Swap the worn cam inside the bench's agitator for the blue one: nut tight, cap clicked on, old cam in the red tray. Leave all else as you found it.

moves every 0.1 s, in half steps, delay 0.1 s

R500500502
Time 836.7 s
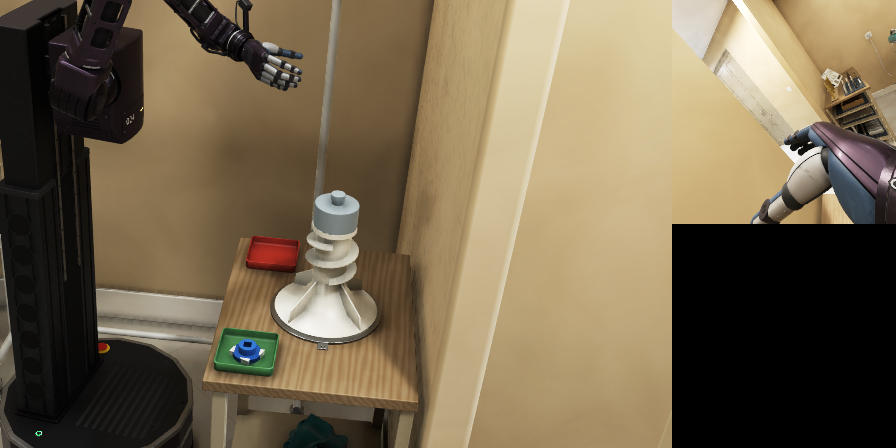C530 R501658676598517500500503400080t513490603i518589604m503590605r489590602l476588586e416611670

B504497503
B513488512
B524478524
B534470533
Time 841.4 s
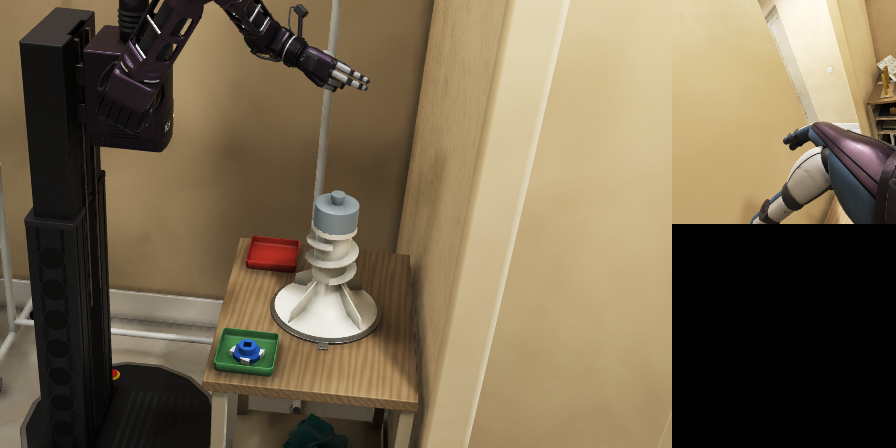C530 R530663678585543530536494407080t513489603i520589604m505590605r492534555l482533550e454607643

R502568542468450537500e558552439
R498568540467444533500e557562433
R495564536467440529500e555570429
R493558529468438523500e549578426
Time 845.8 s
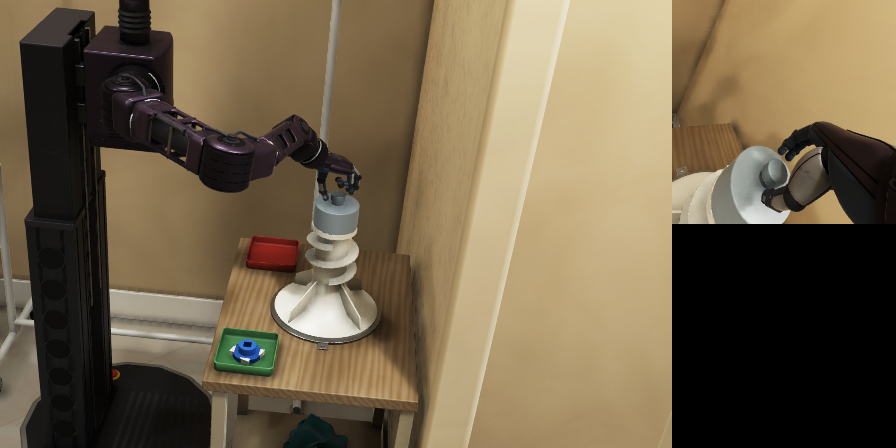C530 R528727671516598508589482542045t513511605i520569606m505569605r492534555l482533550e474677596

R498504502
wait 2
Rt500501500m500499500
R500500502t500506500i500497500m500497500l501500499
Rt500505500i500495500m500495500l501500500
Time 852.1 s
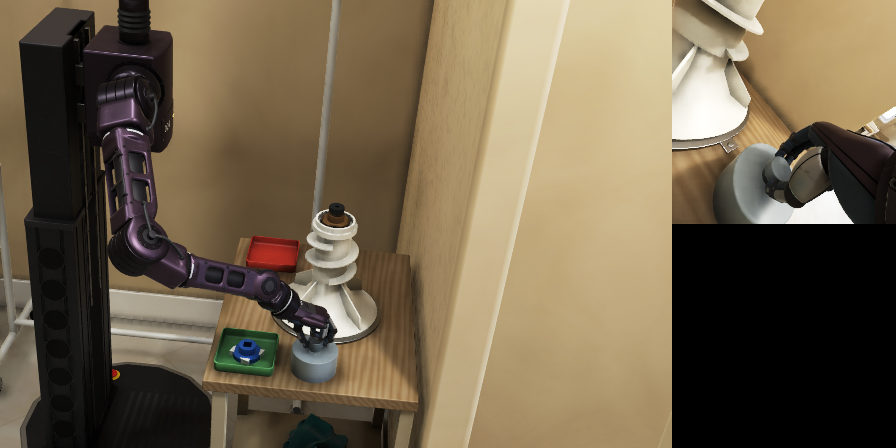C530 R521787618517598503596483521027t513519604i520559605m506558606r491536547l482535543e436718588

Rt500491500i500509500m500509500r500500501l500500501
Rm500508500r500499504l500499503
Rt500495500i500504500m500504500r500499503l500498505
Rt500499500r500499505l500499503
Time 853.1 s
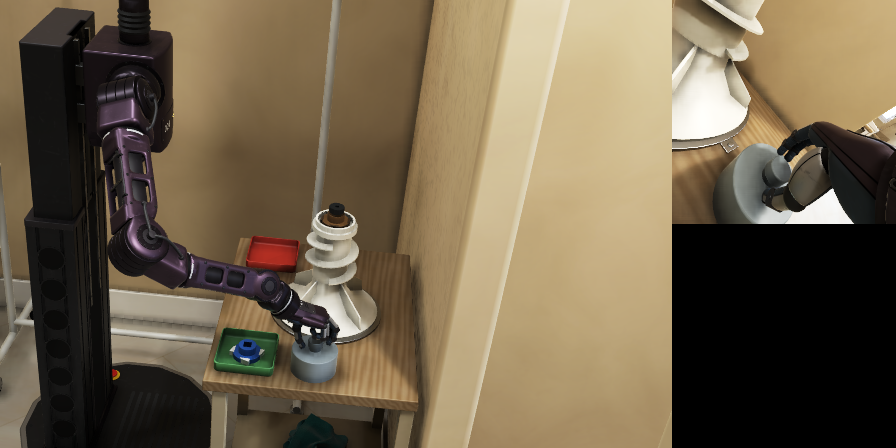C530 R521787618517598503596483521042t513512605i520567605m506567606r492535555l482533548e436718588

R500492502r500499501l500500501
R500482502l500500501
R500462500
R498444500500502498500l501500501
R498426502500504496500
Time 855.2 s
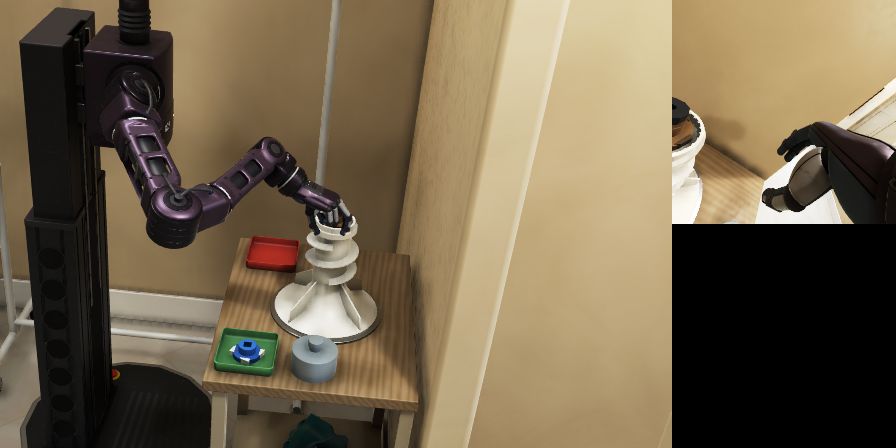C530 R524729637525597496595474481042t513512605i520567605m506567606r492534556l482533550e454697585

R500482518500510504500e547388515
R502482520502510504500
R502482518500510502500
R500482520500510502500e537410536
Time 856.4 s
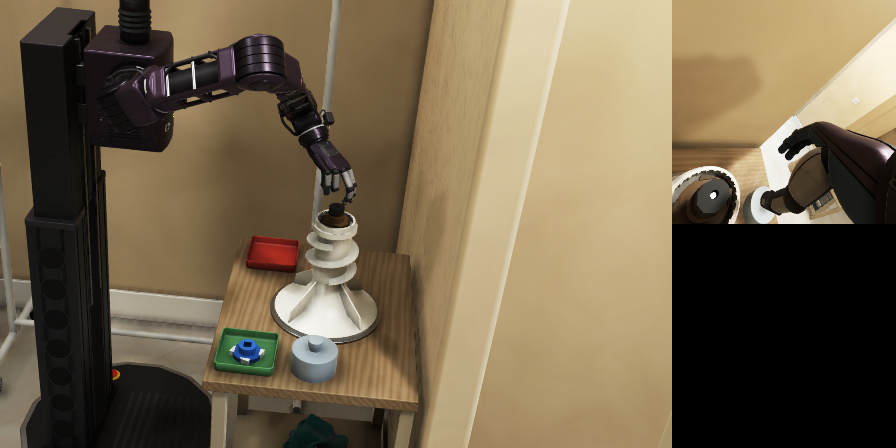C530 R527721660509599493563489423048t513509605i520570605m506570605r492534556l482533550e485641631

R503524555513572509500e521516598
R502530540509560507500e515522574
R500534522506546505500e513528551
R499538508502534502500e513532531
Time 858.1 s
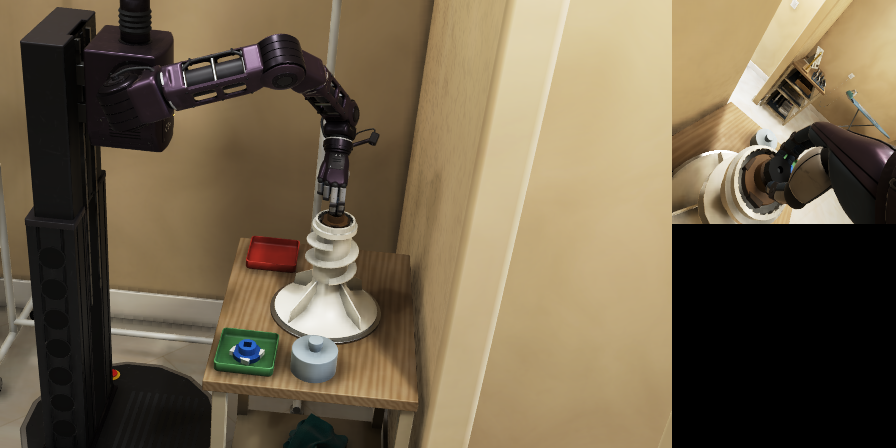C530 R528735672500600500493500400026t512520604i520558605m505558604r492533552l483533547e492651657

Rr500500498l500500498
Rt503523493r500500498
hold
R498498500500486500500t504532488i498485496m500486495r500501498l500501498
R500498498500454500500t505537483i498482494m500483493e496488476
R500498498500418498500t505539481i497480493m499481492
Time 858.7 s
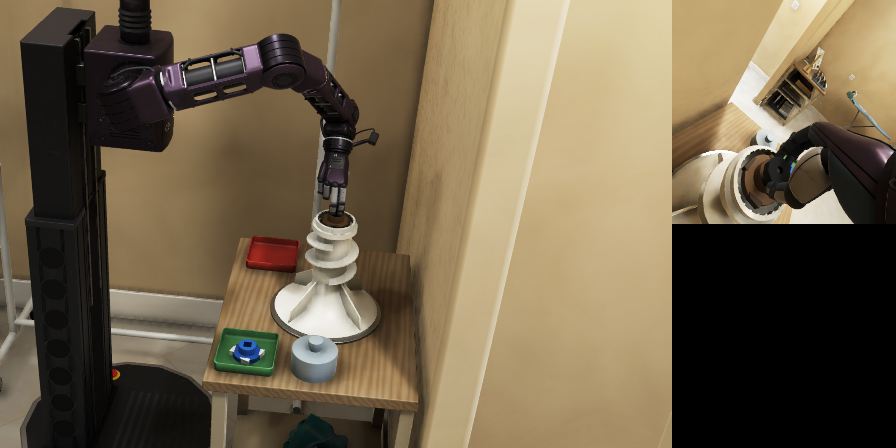C530 R528735672500600500496500400025t512520604i520558605m505557604r492533549l482534544e492650657

R500500498500392500500t505539482i497480493r500501499l500501499e490474441
R500500498500380500500t505537484i497481494m499483493e493490409
R500500500502376500500t504534486i498483495m501486495e491510383
R500500502502374500500t502531488i499484495m502488495r499501499e485532364
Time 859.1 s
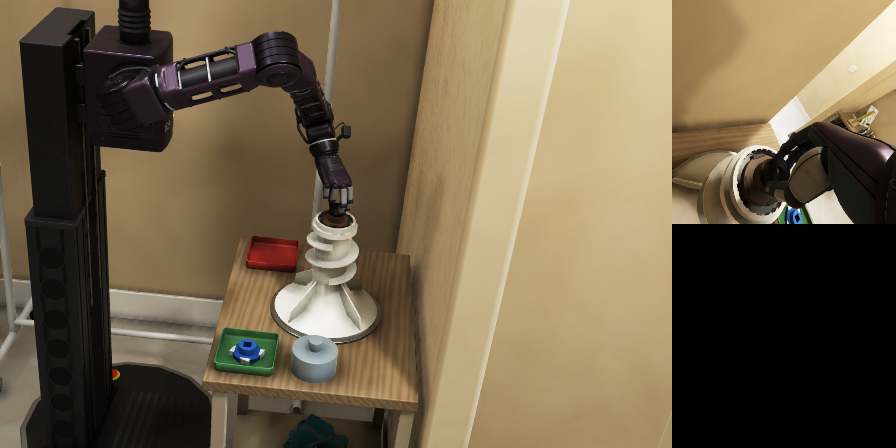C530 R528735671500600499560500420024t513520604i519557605m503555604r492535548l482535543e491646645

R500500504502374500500t501528490i499486496m501489496e473562345
R500500504502374500500t500525492i499488496m501490496e460576350
R498500502500374498500t501522493i498489497m500491497e453556381
R498500502500382498500t501521494i498490497m500492497r500501500e457526420
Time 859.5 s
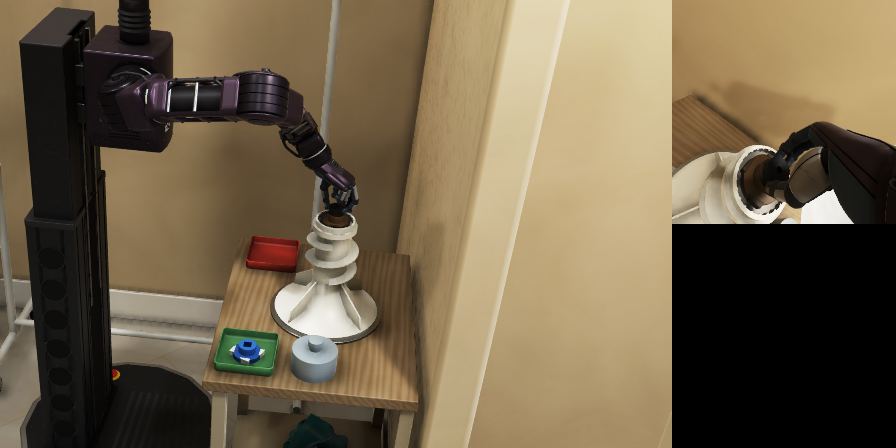C530 R528735671499600500600501495025t513520604i520558605m505556605r491536547l482535543e486656617

R496500502500400498500e470512453
R498500502502444498500t500512498i499494499m500495499e484514474
R498500502502510500500t500501500i500499500m500499500r500499500
R498500502500568500500t500498500i501501500m500501500
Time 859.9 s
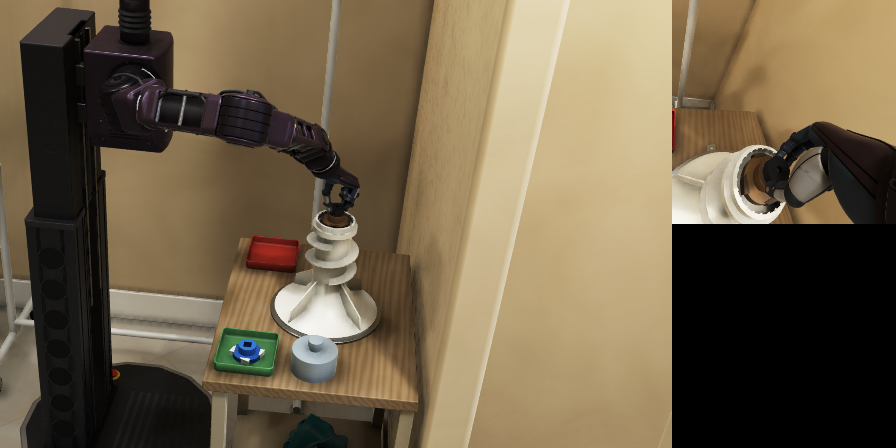C530 R528735671500600500582500558026t513520605i520559605m505557605r491536547l482535543e480660606

R498502502500604500500t500496500i500503500m500503500
R498500504500622500500t500491499i500508499m500508499r500500501l500500501e542510560
R498500504500626500500i499509499m500509499l500499503e551468601
R500498504498626500500t500496500i500506500r500499505e547432635
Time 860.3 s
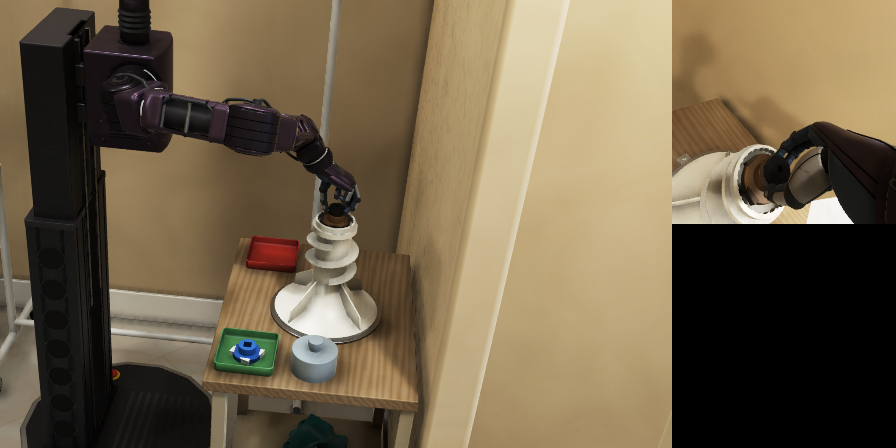C530 R528735671499600501600501499035t513515605i520563605m505562605r491535547l482535543e485665611

R500498504496624500500i500501500m500502500r500499504l501498504e532418650
R500496502496626500500t500507501i500495501m500496501r500499506l501499505e518430652
R500494500496628498500i500490500m500491500e510468624
R500494500498618498500i500495500m500495500e507494597
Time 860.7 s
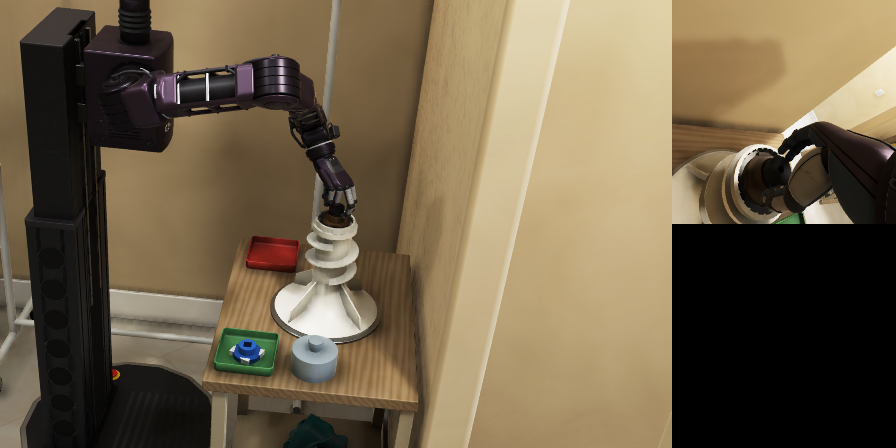C530 R528736671499600501563501422042t513512605i520567605m505567605r492534553l482533548e492652640

R498498502500598500500t500505500i500495500m500495500r500500501l500500501e502500581
R500498502500554500500t501509498i499497499m500498499
R498498502500488500500t502522494i499490498m500492497r500500498l500500498
R498498500500430500500t503526491i499488497m500489496e493478473
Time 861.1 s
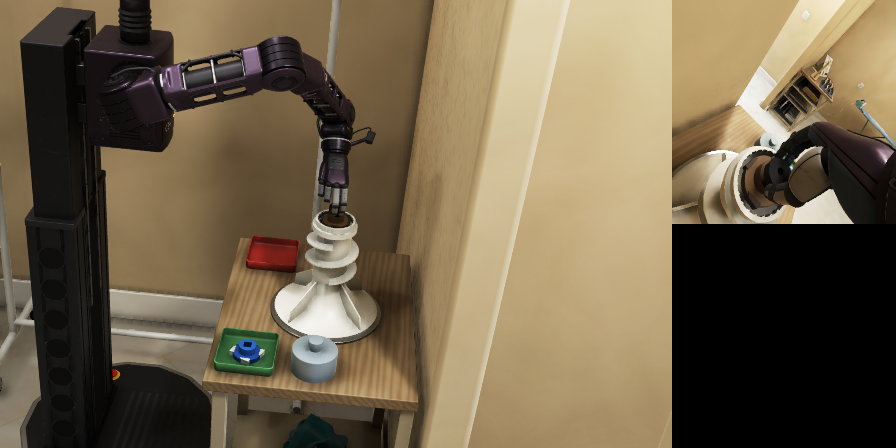C530 R528735672500600500501500400029t512518605i520560605m505560605r492534555l482533550e492651655

R498496498500394500500t502521493i499490497m500492497r500500497l501500498
R496498498500378500500t501519494i499492498m500493498l501500498e490488413
R498498500500372500500t500517494i499493498m500494498r500500498e490512378
R498498500502374498500t498515496i499494499m500495499r500500498l500500498e483532360
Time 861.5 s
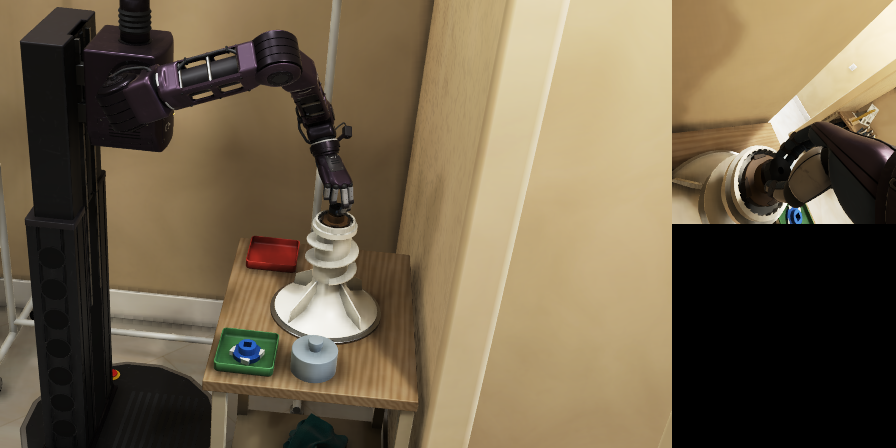C530 R528735672499600500560500420025t515520604i520558605m505558604r492534552l482533548e491646646

R498498500502372498500t497513497i499495499m500496499r500500498l500500498e473556347
R498496502502372498500t497513497m500497499r500500498e460570350
R498498500500372498500t497511497i499495499r500500498l500501498e452562375
R498498500500380498500t497510497i500496499m500497499r500501498e456538413
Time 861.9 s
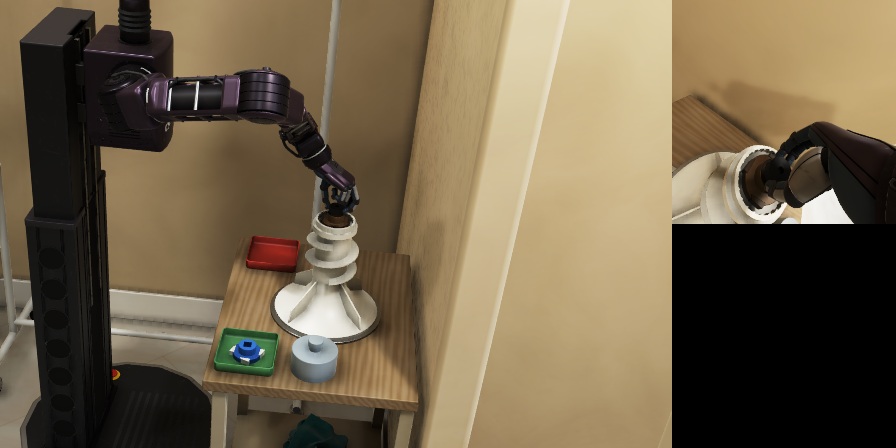C530 R528735672499600500600501495026t514520604i520559605m505559604r492534550l482533545e486656617

R498498500500398498500e467524445
R500496500502444498500t498505499i500497499m500498499e481520468
R500498500502510498500t501500500i499499500m500499500r500499501l500499501
R500498500500568498500t501498500i499502500m500501500
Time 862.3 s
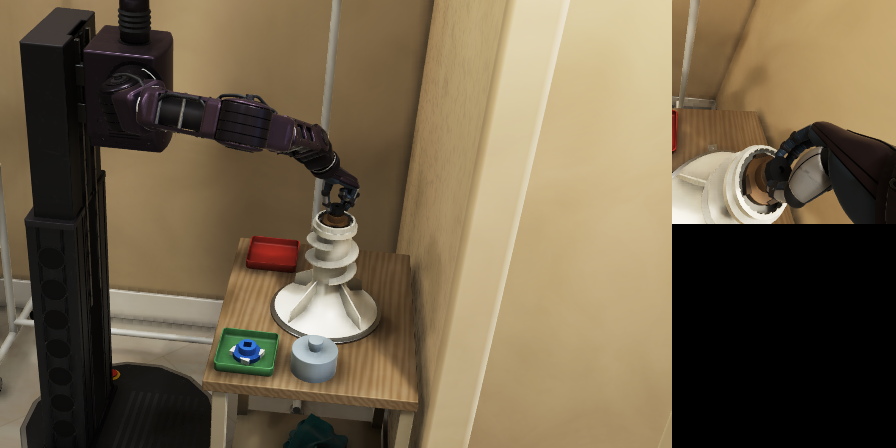C530 R528735672499600500582501558027t513521604i520560605m505560604r492535548l482534544e480662605

R500498502498604498500t500496500i499503500m500503500
R500498502500618498500t499492500i500506500m500506500r500500501l500500501e544504566
R500498504500624500500i500505500r500500502l500500501e551464599
R500498504498624500500i500503500r500501504l500500501e548430631
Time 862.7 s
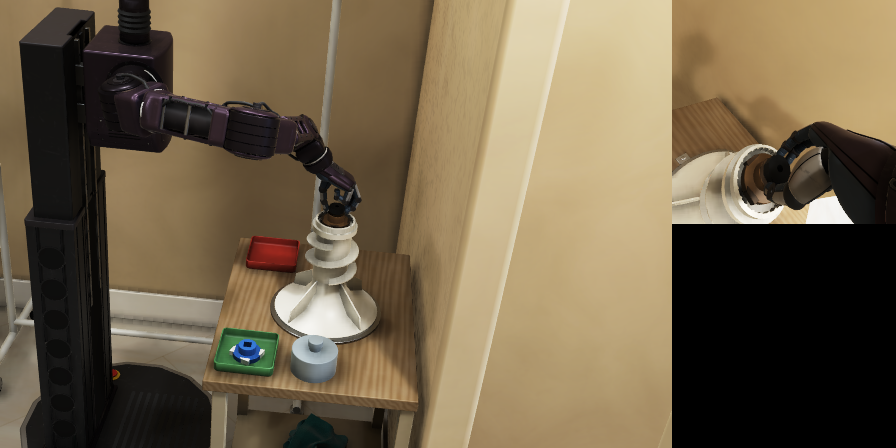C530 R528735671499600500600501499034t514516604i520564605m505564604r492533550l482533545e485666611

R498498504498626500500l500500501e534418648
R498496502498626500500t499506500i500495500m500496500r500500504l501500504e520436643
R498496500498626500500e510464626
R498496502498616500500e504482607
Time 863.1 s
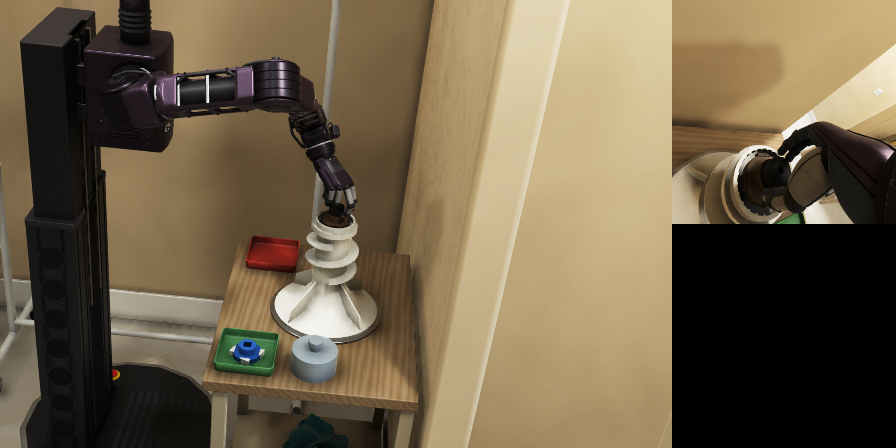C530 R528735671500600501562501422040t513513604i520566605m505566605r492534554l482533547e492653638

R500498504498598500500t500499500i500496500m501496500e500492588
R500496504500554500500
R500498502500488500500t501501500i500500501m500500501
R498498500500430500500t502515497i499495499m500495499r500500499l500500499
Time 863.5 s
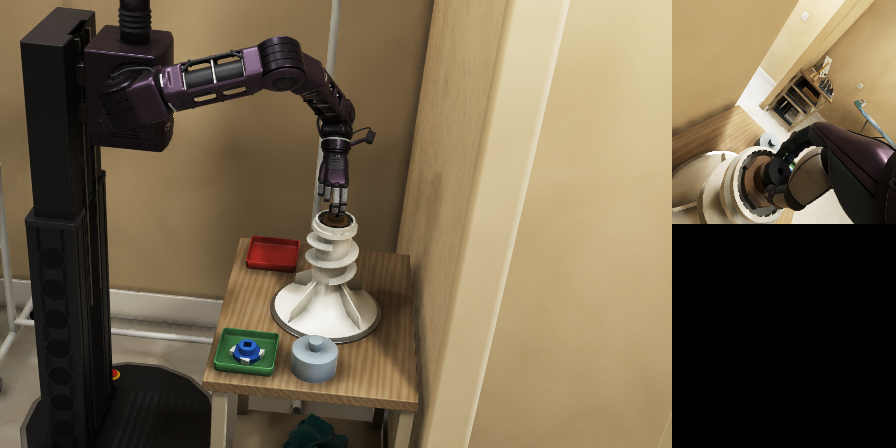C530 R528735672500600500501500400032t512515604i520560605m506561605r492534555l482533550e492651655

R498498500500394500500t503530491i499487496m499488496r500500497l500500498e486468452
R496498500500380500500t504538483i498481493m499482492e491490409
R496498500502376500500t501531488i499486496m499488495l500500498e492516379
R498498500502374500500t499526491i498487497m500489496r500500498l501500498e483530360
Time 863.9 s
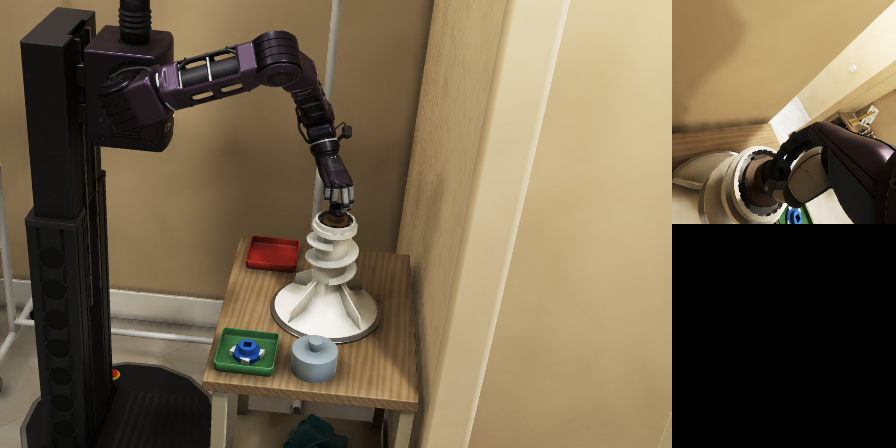C530 R528735672500600499560500420024t515521604i520558605m505558604r492534553l482533548e491646646

R496498500502372500500t498522493i499489497m501491497r500500498e472556349
R498498500502374498500t497517495i499492498m501494498r500500498l500500498e460570351
R498498498500374498500t496511497i499495499m500496499r500500498l500500498e452562373
R498498498500382498500t496508498i499497499m500497499r500500498e458538416
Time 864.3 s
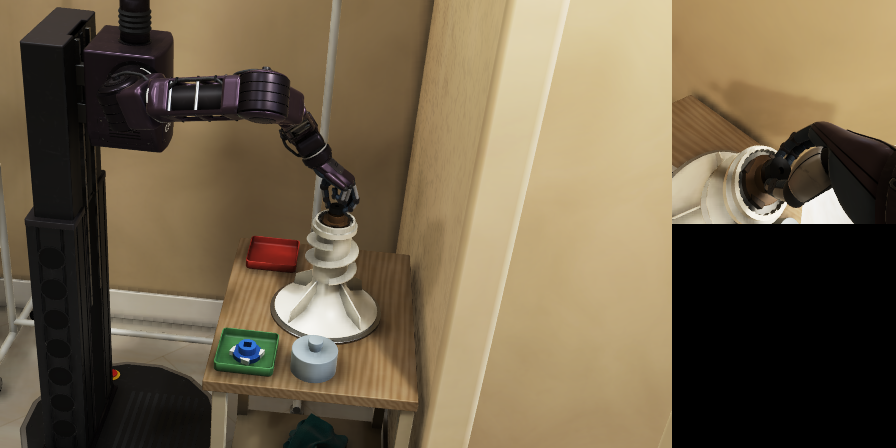C530 R528735672499600500600501495025t515521604i520558605m505559604r492533551l483533546e486656617

R498498498500398498500t496505499i499497500m500498500r500501498l500501498e467522445
R500498500502442498500t498503500i500498500m500498500r500500499l500500499e483522470
R500500500502512498500t501500500i500499500m500499500r500500501l500500501
R500500498500570500500t501499500i500501500m500501500
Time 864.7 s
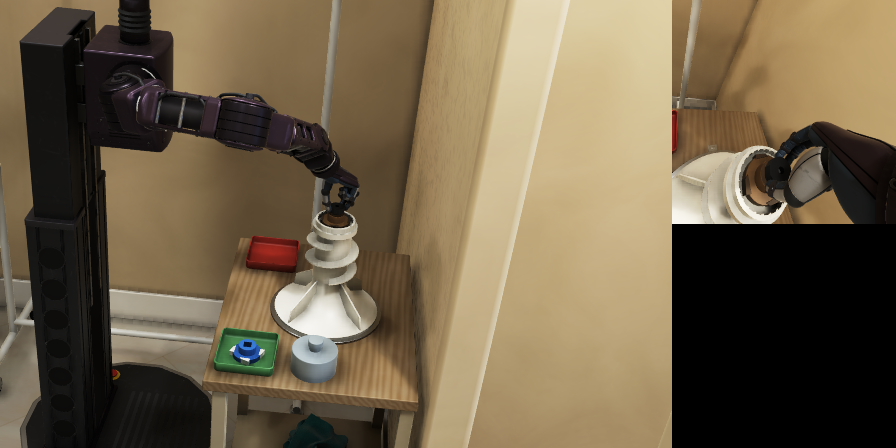C530 R528735672500600500581501558027t514520604i520559605m505560605r492534549l482534544e480662605

R500500500500606500500t501497500i500503500m500503500
R500500502500620500500t500491500i500507500m500507500r500500502l500500501e542508560
R500500504500624500500t499492500i499507500m500507500l500499503e551464599
R500498504498624500500t498495500i499504500m500503500e548428631
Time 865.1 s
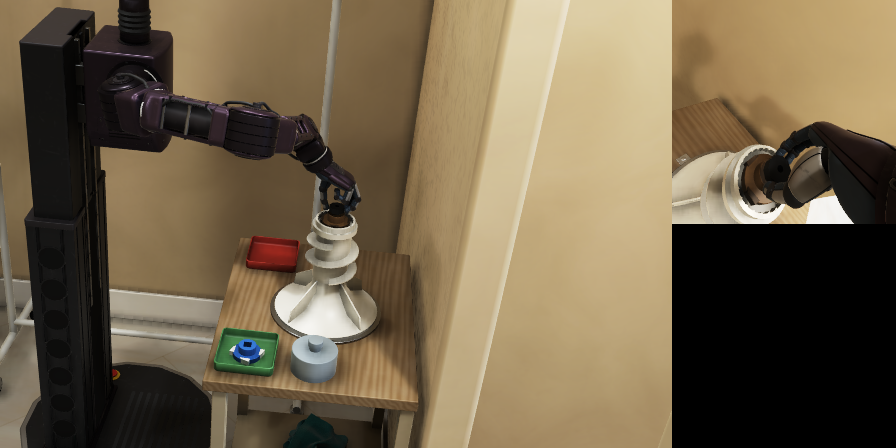C530 R528735671499600501600501498034t515517604i521563606m505564605r492533550l482533545e485667611

R500498502496624500500r500500502l500500503e534416648
R498498500496626500500t498506500i500495500m500495500r499500504l500500503e518426650
R498496500498626500500t499506500m500495500e507454635
R500494502500618498500i500495500m500495500e504484603
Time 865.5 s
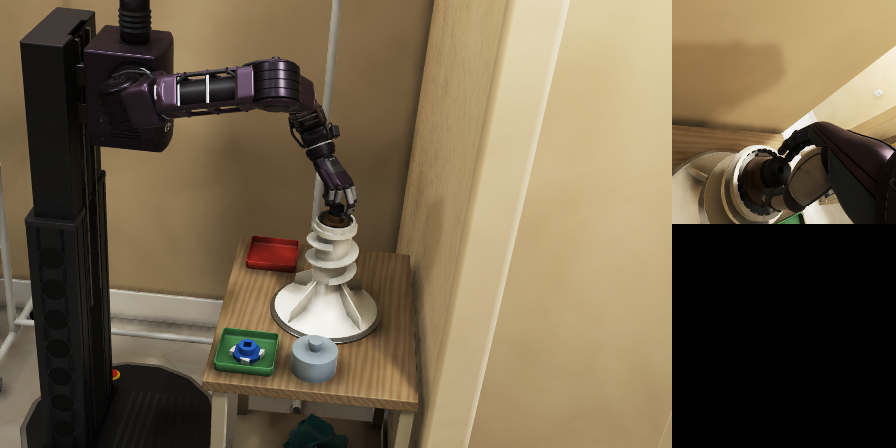C530 R528735671499600500562501422041t513513604i520567606m505566605r492533553l482533549e492652639

R500496502500600500500t500499500i500495500m500495500e502500581
R500498502500570500500t501508499i500495499m500496499l500500499e500502560
R500498502500534500500t502522494i499490497m500491497r500501498l501500498
R498498502500510500500t504536486i498483495m500485494r500500497
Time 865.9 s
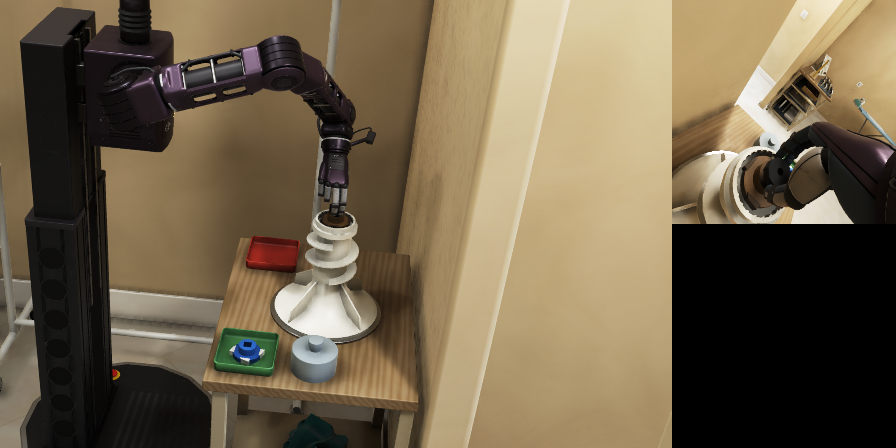C530 R528735671500600500497500400031t512516604i520560605m505560605r491533555l482533550e492650656

Rt504529489i498487496m500487495l501500498
Rt504527491i499486497r500500498l501500498
R498498498500496500500t504521493i499490497m499491497r500500498l501500498
R498498498500468500500t503516496i499493499m499494499r500500498l500500498e498490484
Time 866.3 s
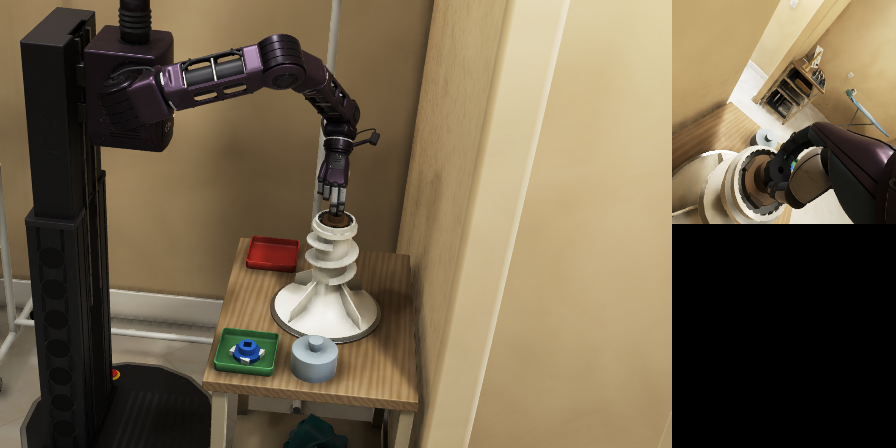C530 R528735672500600500492500400025t511520604i520558605m506558604r491533553l483533548e492651657

R498498500500434500500t503512497i499495499m500496499r500500498l500500498
R498498498500404500500t501509498i499497499m500498499r500500498l500500498e490470457
R498498498500384500500t500506499i500498500m500499500r500501498l500501498e491482425
R500498500500374500500t499505499m500501500l500501499e492504391
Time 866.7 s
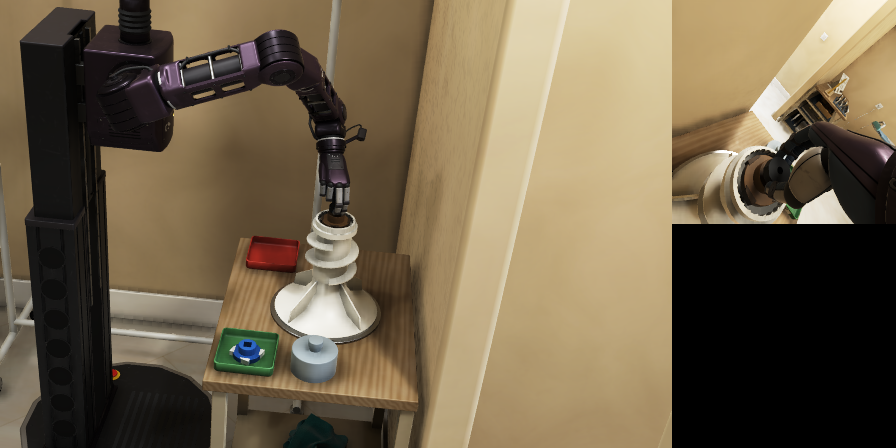C530 R528735671500600500531500405026t513519604i520558605m505558605r492533550l482533545e491647653

R500498502502372500500t499507499m500499500l500501500e486520372
R498500502502372500500t499508498i500497499r500501499l500501500e478546351
R498500502502374498500t498509498i499496499m500497499e467568346
R498498502502372498500r500501499e455570359
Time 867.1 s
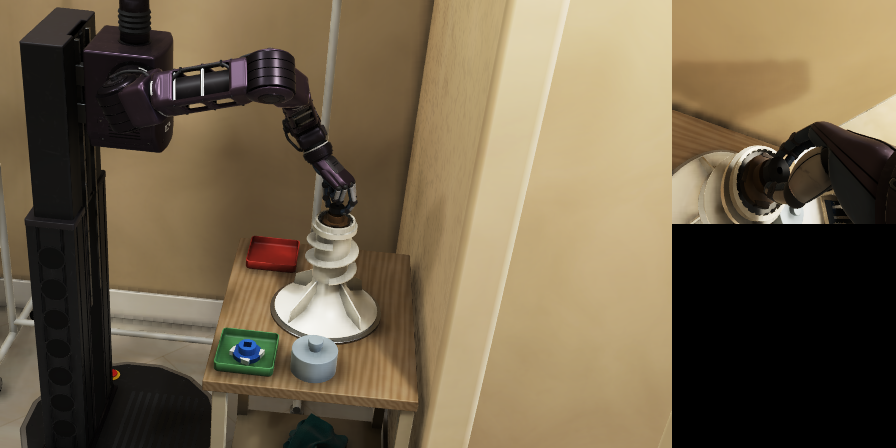C530 R528735671499600500593501463027t514519604i520559605m505558605r492534549l482534544e489650628

R498498500500376498500t499510498i499494499m500496499
R498498502500390498500t499513497i499492498m500495498r500501499l500501499e466518440
R498498502502414498500t499510498i500493499m500496499e474516457
R498498502502476498500t500503500i500497500m500498500l501500500
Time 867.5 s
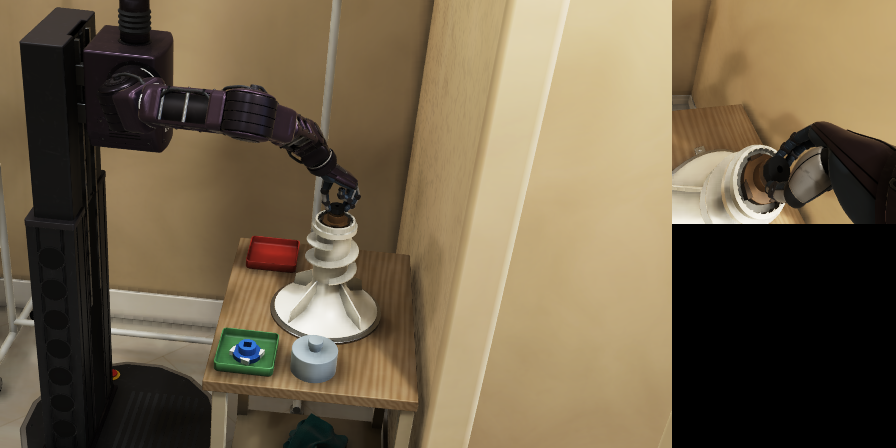C530 R528735671499600499589501545026t513520604i520559605m505558605r492535548l482535544e481659608

R498498502500542498500t501498500i500501500m500501500r500499501l500499501
R498498502500592500500t501496500i499503500m500503500
R500500502500614500500t501495500i499505500m500505500
R500500504500622500500t500493500i499507500m500506500r500500502l500500501e548488583
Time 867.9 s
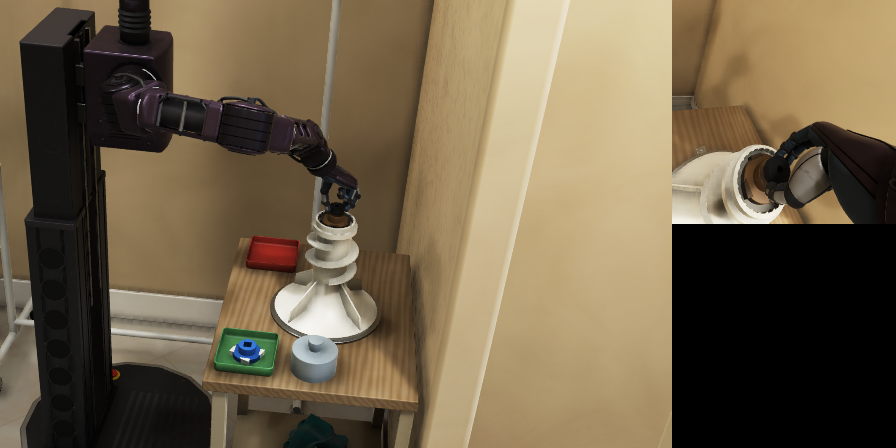C530 R528735671499600500595501530030t513518604i520561606m505560605r492535548l482534544e481664607

R497500506500624500500t500495500l500500503e549442617
R498498504498626498500i500502499r500499505e540418645
R498496502496626500500t500506500i501495499m500495500r500499506l501499505e523420653
R500494500496626500500t500506500i501495500m500495500e513448640
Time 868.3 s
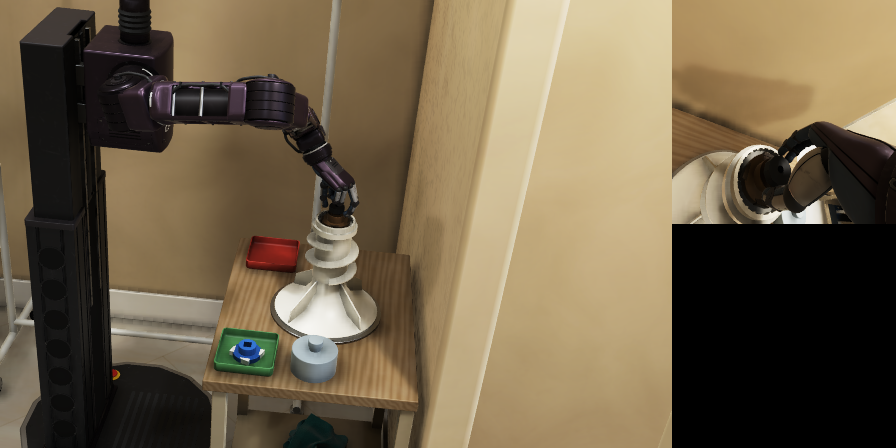C530 R528735671499600501585501447042t513512604i519567606m505566605r492535551l481534546e490657628

R500494502498622500500i500495500e507482611
R500498502498608500500t500504500i500496500m501497500e504498589
R500498502500584500500t501502500i500499500m500499500e499498572
R500498502500522500500t501510498i500497499m500497499r500500498l500500499e498496524
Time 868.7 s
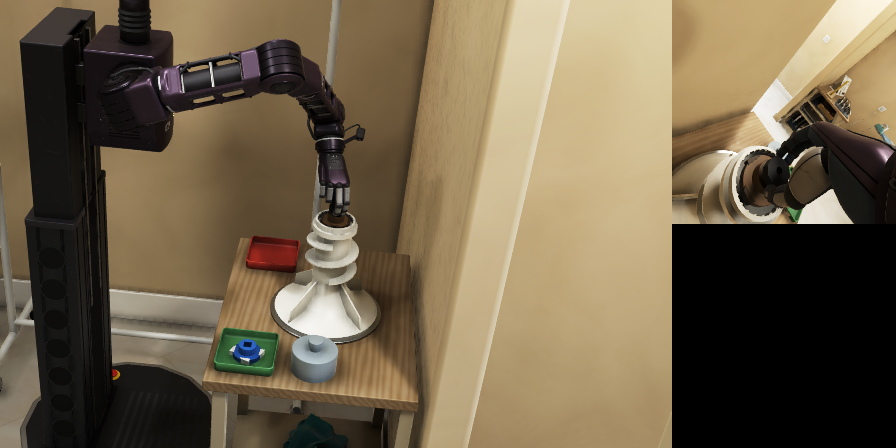C530 R528735671500600500516500401032t512516604i520561605m505561605r492534556l482533550e492650652

R500496502500456500500t502517496i499494499m500494498l500500498
R498498500500408500500t502521494i499491498m500491497r500500497
R496498498500386500500l501500498e488476433
R496498498500376500500t500521494i499491498m500490497r500500498l501500498e493504389
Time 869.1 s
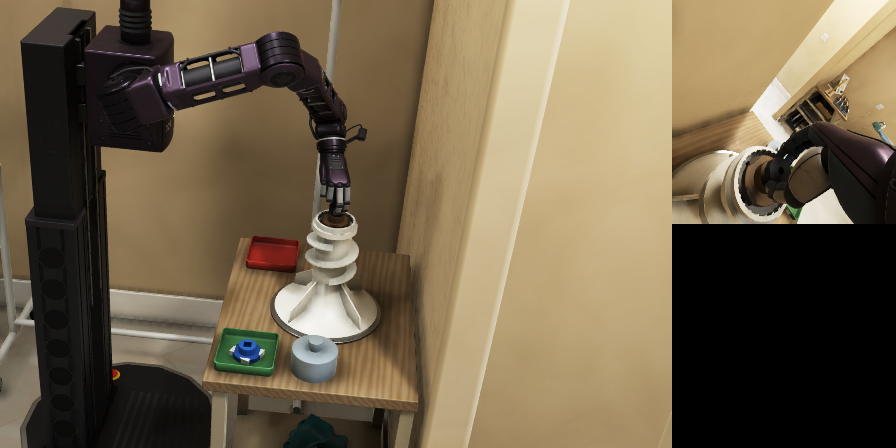C530 R528735672500600500531500405026t514520604i520558605m505558604r492534554l482533548e491647652

R498498500502372500500r500500498e489522366
R498498500502372500500t498519494i499492498m500491497r500500498l500500498e478542355
R498498502502374498500t498517496i499494499m500493498r500500498l500500498e466568348
R498498500502372498500t497513497i500495500m500495499r500500498e455570361
